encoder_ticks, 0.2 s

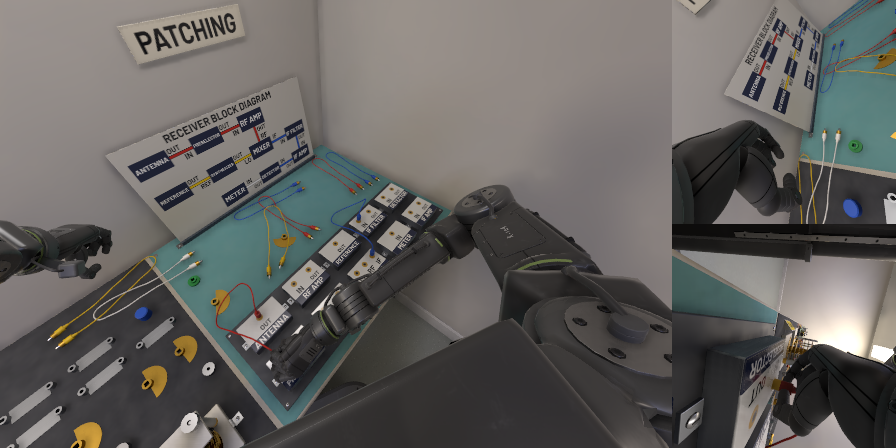R joints 62 41 -117 125 33 -4 -53, 265 49 893, 46 68 -57, -80 60 7, 0, tips 13 33 89, 15 51 91, 5 38 52, -9 36 47, -19 35 42. L joints 101 73 -106 122 58 -59 40, 498 292 1054, 5 17 -98, -97 26 0, 12, tips 14 -22 90, 14 -57 91, 5 -37 63, -8 -33 56, -18 -32 50. Torso joints 788. Base. Head -22 51. Camera 123 -26 1453, 58 -23 -78, -37 -93 0
2750,2511,721,3468,2428,1998,1442,0,13,33,89,15,51,91,5,38,52,-9,36,47,-19,35,42,3200,2882,840,3438,2713,1374,2507,12,14,-22,90,14,-57,91,5,-37,63,-8,-33,56,-18,-32,50,788,0,0,2048,1802,2629

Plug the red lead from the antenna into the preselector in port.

2750,2509,715,3456,2427,2007,1440,0,20,59,66,23,20,64,5,38,52,-9,35,47,-18,34,43,3200,2881,841,3436,2715,1373,2506,12,14,-21,90,14,-57,91,5,-37,63,-8,-34,55,-17,-32,50,788,0,0,2048,1802,2629
